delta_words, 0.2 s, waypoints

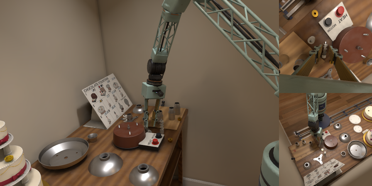R 19 594 1141, -16 98 -6, -92 -17 -36, 33. Camera 665, -2 33 94, 100 7 0

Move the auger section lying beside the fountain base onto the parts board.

R left 6 down 39 near 3
